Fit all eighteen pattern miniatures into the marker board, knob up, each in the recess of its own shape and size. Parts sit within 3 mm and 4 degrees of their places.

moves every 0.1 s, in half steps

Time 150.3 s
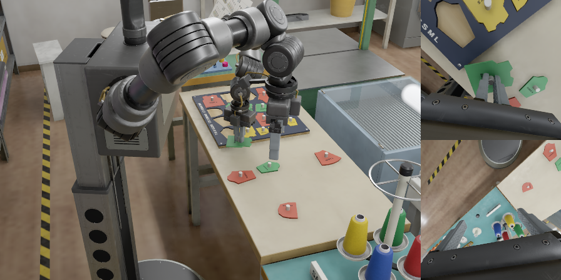C532 R538651487500600500522500597110e489576448 L526743637500600500582500443012e534648692

L518500611500536500500e400482607
L515500611501536499500
L512500612501534499500
L509500614501534501500
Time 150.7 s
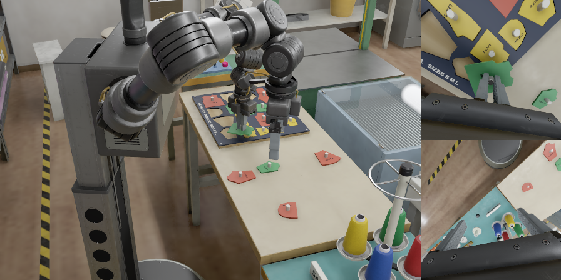C532 R538651487500600500523500597110e489576448 L529743657500600500568500427012e513646711

L506500612500536500500
L504500612500536500500
L501498612501536499500
L499498613501536499500
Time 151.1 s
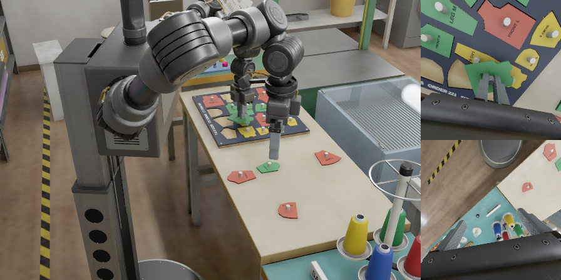C532 R538651487500600500523500597110e489576448 L530743679500600500549500413012e494644722

L495498612501536499500
L491500613500536500500
L489500612500536500500
L487500612501534499500
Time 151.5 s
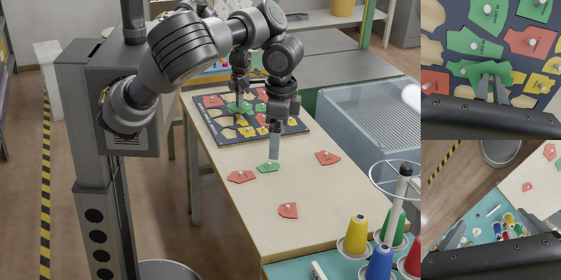C532 R538651487500600500523500597110e489576448 L528743705500600499524499403012e480643726

L484500612503534500500
L481500612503536500500
L479500608500536500500
L479502599500532500500
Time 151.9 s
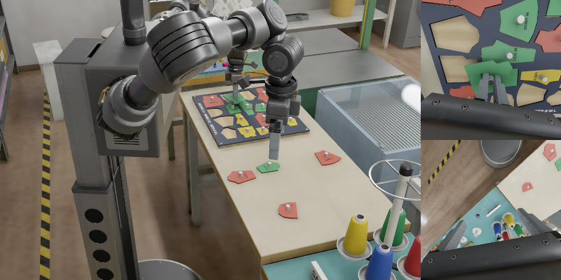C532 R538651487500600500523500597110e489576448 L525743727500600500500500400012e472643727

L480506587500526500500
L483514567503522500500
L487520548503516500500
L493520527
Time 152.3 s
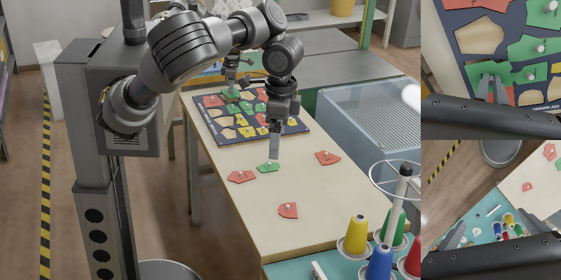C532 R538651487500600500523500597110e489576448 L521746741500600500485500401012e472643728

L497516511500504500500
L500512503
hold
L500502500
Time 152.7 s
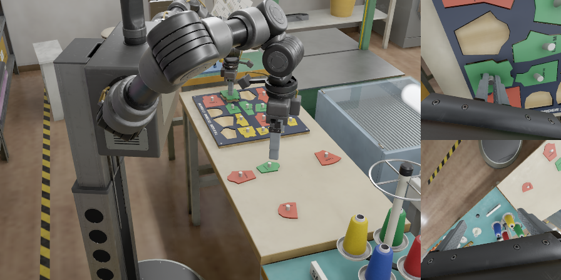C532 R538651487500600500523500597110e489576448 L521748743500600500483500402012e473644727

hold
hold
L499506499
L499512499
L499514499
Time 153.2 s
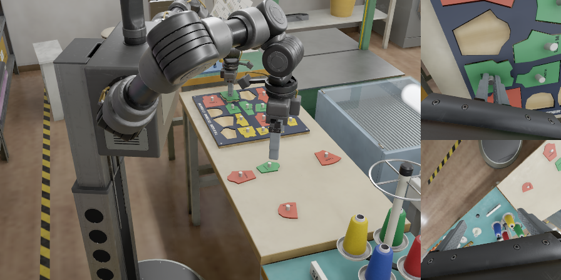C532 R538651487500600500523500597110e489576448 L521750743500600500483500402012e474644727

L500512500
L500510500
L500510500
hold
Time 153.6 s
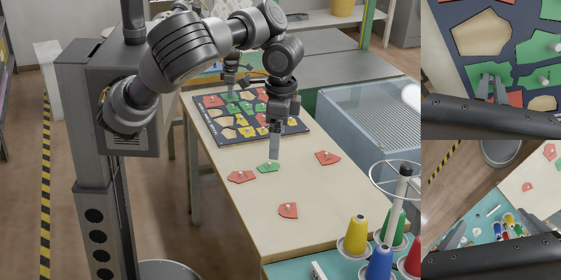C532 R538651487500600500523500597110e489576448 L521752743500600500483500401012e475644727

hold
hold
L500502500500500500521
hold
hold
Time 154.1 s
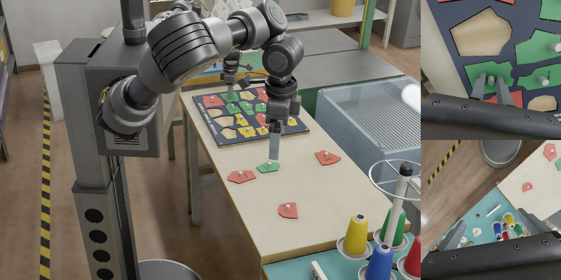C532 R538651487500600500523500597110e489576448 L521752743500600500483500401023e475644727

hold
L500500500
L500492500
L500480497
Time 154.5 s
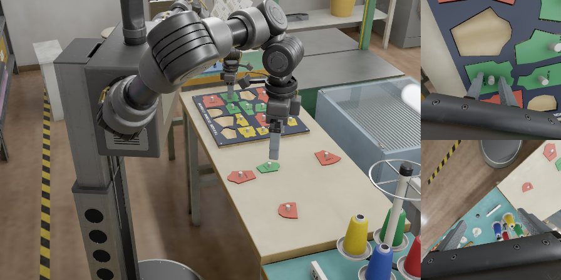C532 R538651487500600500523500597110e489576448 L521751743500600500483500401033e475644727

L504466479
L509460456
L516470426
L524482403
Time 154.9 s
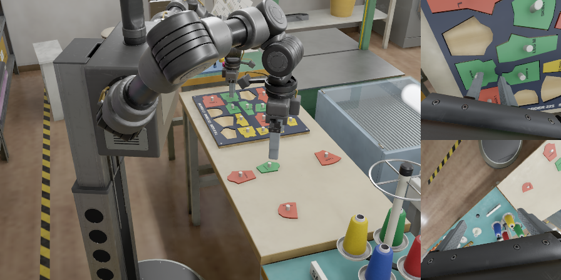C532 R538651487500600500523500597110e489576448 L523745732500600500483500401033e471643728

L528494388
L527498385
L526500386
L526500386
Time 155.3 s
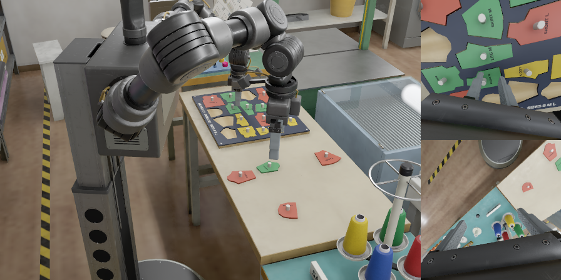C532 R538651487500600500523500597110e489576448 L529744710500600501483501401033e478644726

L525500388
L526500386e572508480
L526500386e580504474
L528500388
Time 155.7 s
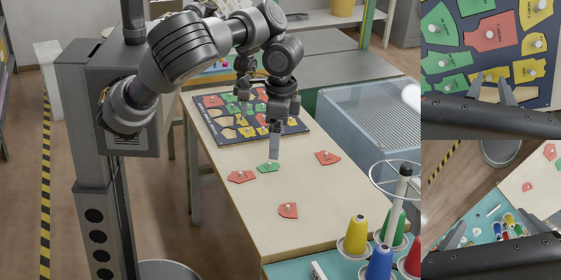C532 R538651487500600500522500597110e489576448 L534744687500600500483500401033e492645723

L526500386
L525500385
L525500385
L526500386
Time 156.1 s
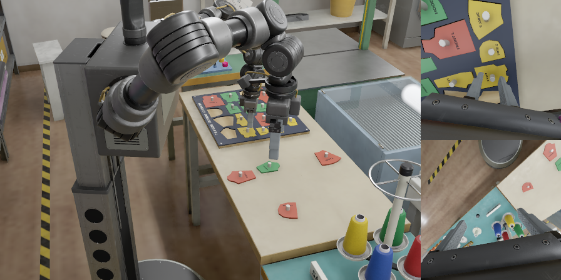C532 R538651487500600500523500597110e489576448 L539745664500600500483500401033e510648713

L528500388
L526500386e592508422
L526500386e589506413
L526498386e584506404
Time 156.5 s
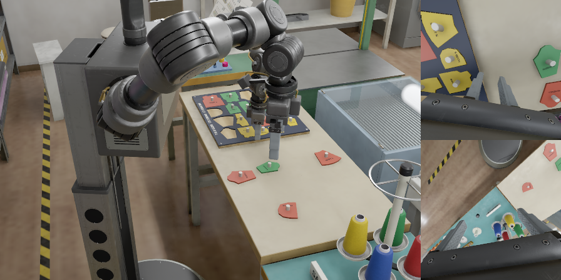C532 R538651487500600500522500597110e489576448 L544745642500600500483500401033e529650697

L526498386e579500398
L525500388e573488395
L525502393e562490398
L522506405
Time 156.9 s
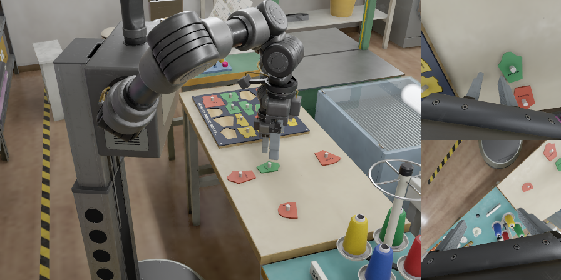C532 R538651487500600500523500597110e489576448 L549745620500600500483500401033e543649677

L517512422
L512518442
L508518466
L504516484
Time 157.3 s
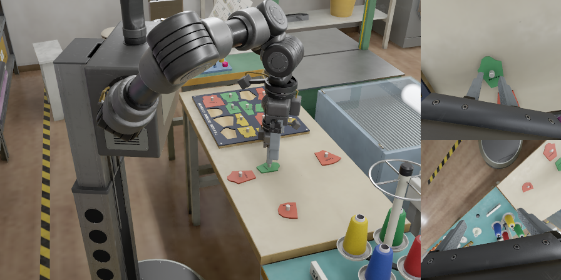C532 R538651487500600500523500597110e489575448 L552748610500600500483500401033e548652664

L501510496
hold
L500500500
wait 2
L500510500
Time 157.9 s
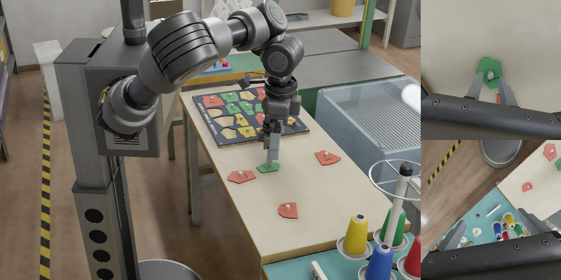C532 R538651487500600500523500597110e489575448 L552749609500600500483500401033e548654664

L499522501
L499526501
L500524500
L500516500
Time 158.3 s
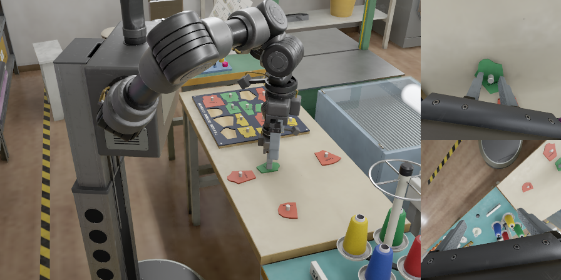C532 R538651487500600500523500597110e489575448 L552754609500600500483500401033e548657663

L500510500500500500468
L500504500
hold
hold
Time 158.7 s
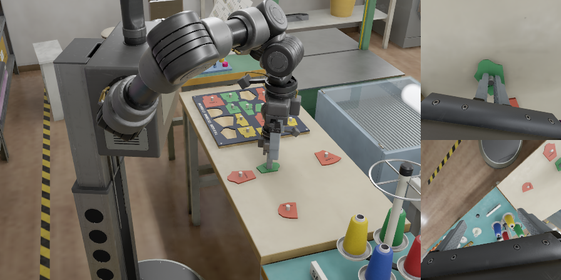C532 R538651487500600500523500597110e489575448 L552755609500600500483500401012e548658663

L500500500
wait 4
L500490500
L499478501
L495458509500494500500
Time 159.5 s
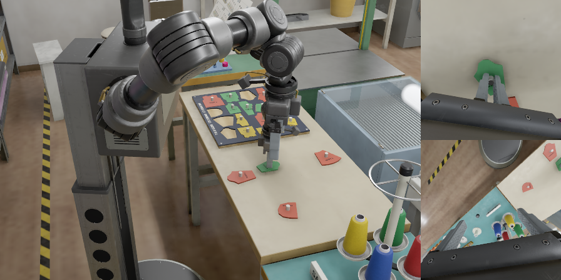C532 R538651487500600500523500597110e489575448 L552753610500600500483500401011e548657663

L488444519500486500500
L477448536500474500500
L468464550500464500500e485462547
L464482557500460500500e483464550
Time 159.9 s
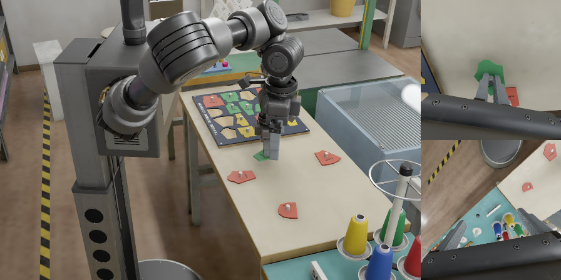C532 R538651487500600500523500597110e489576448 L548744616500600500499500400011e546650671

L464492557500458500500e478476551
L463498559499458501500
L462500560500458503500
L462502560501458501500
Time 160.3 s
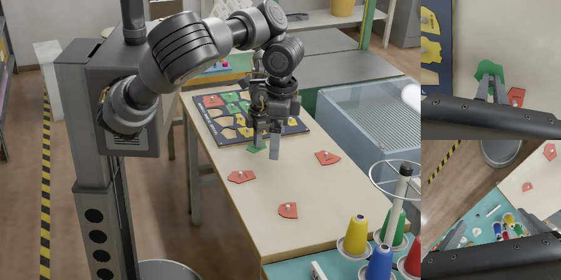C532 R538651487500600500523500597110e489576448 L542743626500600500524500403011e540647682

L463502559500458500500
L464500557500460500500
L464500557500460500500
L463500559501458501500
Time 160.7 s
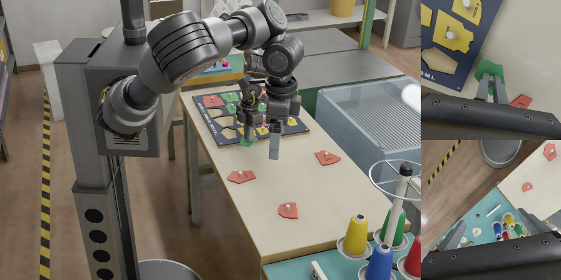C532 R538651487500600500523500597110e489576448 L533743639500600500553500415011e532648694

L463500559500458500500
L462498557500458500500
L463500559500458500500
L463500559501458501500
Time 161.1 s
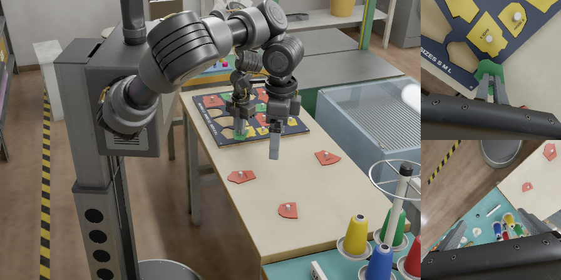C532 R538651487500600500523500597110e489576448 L526743651500600500576500435011e521648705

L463502556501460501500
L467504552500464500500
L471508547500468500500
L477514539500472500500
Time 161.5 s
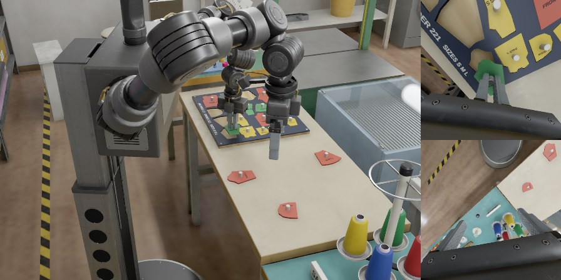C532 R538651487500600500523500597110e489576448 L519744661500600500590500456011e508648715

L481520529501478499500
L489520517501486499500
L495516509
L499512504500498500500
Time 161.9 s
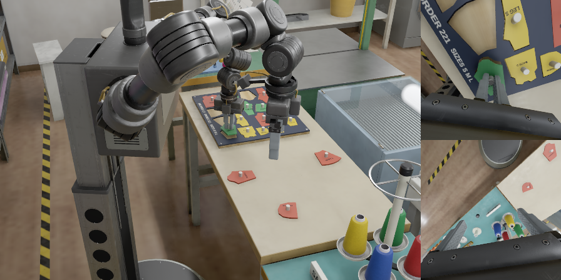C532 R538651487500600500523500597110e489576448 L517747665500600500594500466011e503649717

hold
L500502500
hold
hold
L500508500
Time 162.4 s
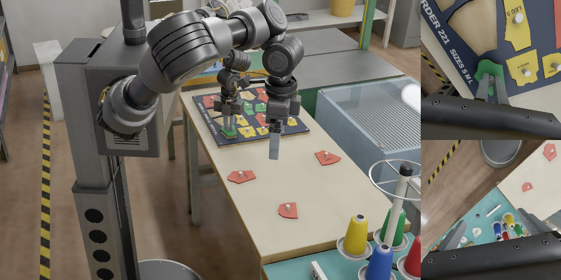C532 R538651487500600500523500597110e489575448 L517748666500600500594500467011e503649717

L499514499
L499514499
L500512500
L500510500
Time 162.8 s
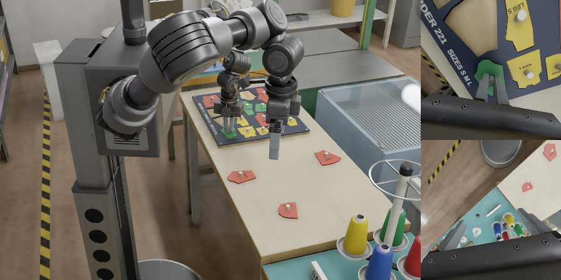C532 R538651487500600500523500597110e489575448 L517751666500600500594500467011e503651717

L500510500
hold
hold
L500502500500498500521
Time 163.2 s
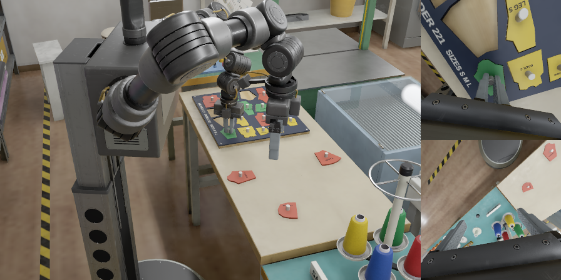C532 R538651487500600500523500597110e489575448 L516752665500600500594500466011e503651717

hold
hold
hold
hold
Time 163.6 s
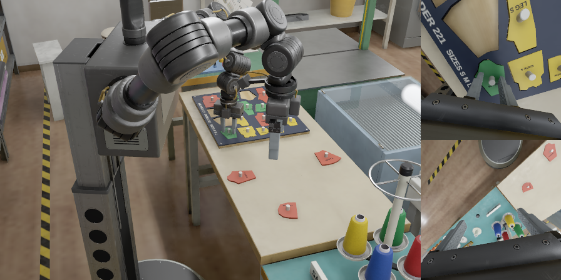C532 R538651487500600500522500597110e489576448 L516752666500600500594500467032e503651717

L501492499
L503482497
L508468486
L516462466
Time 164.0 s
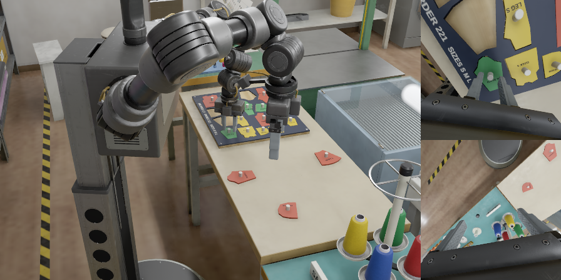C532 R538651487500600500523500597110e489576448 L517749665500600500594500467032e504650717

L530468437
L538482414e605498429
L539492402
L536498396
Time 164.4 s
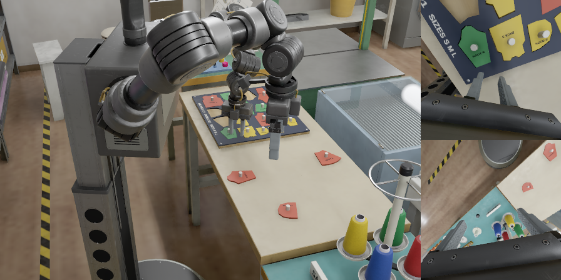C532 R538651487500600500523500597110e489576448 L525744647500600500594500467032e522650704

L526500395
L518500395
L511498394
L506500392e574492380
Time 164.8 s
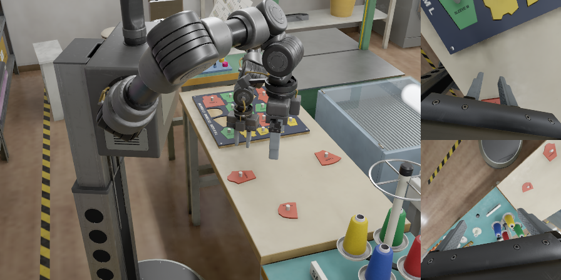C532 R538651487500600500522500597110e489576448 L528744626500600500594500467032e539652683

L501500392e567482367
L495500395e553488370
L488502400e537504380
L484506410e526512398
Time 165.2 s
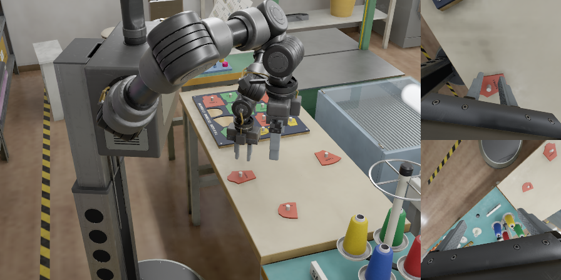C532 R538651486500600500523500597110e489575448 L527745605500600500594500467032e551650657

L483512428e515516415
L488518446
L492518468
L497516486
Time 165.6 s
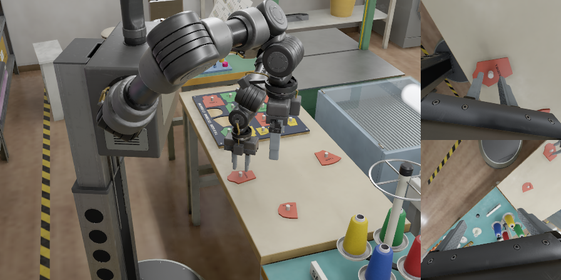C532 R538651486500600500522500597110e489576448 L525748595500600500594500467032e553654643

L497510497
hold
hold
hold
hold
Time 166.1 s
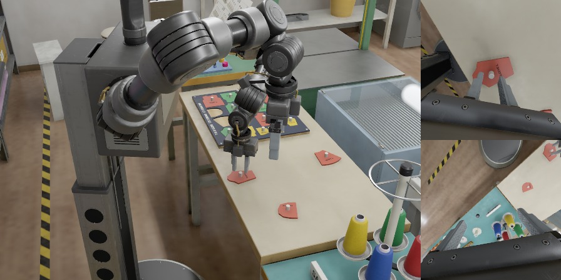C532 R538651487500600500523500597110e489576448 L524749595500600500594500467032e553655643

L500510500
L500522500
L500526500
L500524500
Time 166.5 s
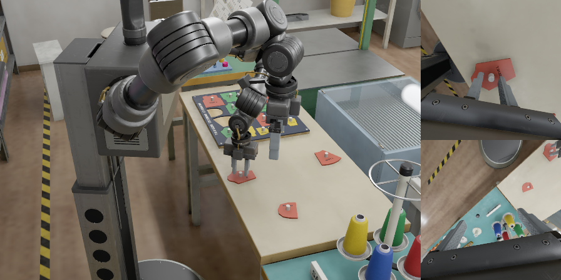C532 R538651487500600500523500597110e489576448 L524753595500600500594500467032e552658643

L500516500
L500510500500500500468
hold
L500504500
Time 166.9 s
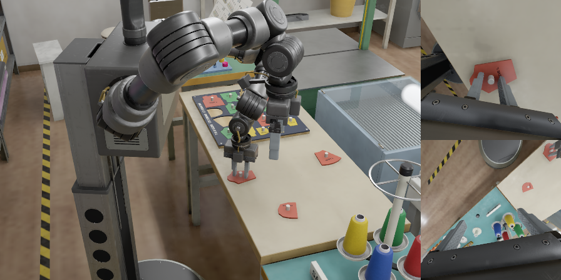C532 R538651487500600500523500597110e489576448 L525755595500600500594500467031e552660643

hold
hold
hold
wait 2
L499490501
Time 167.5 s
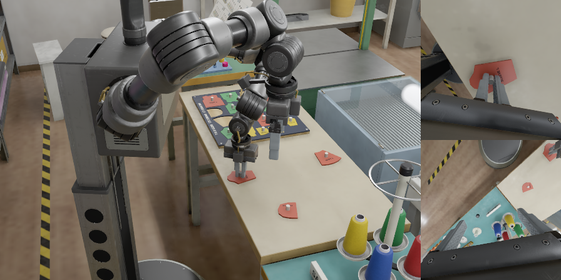C532 R538651487500600500523500597110e489576448 L525755595500600500594500467011e552660643

L500478503
L504458510500498500500
L510446524500494500500
L524448553500484500500
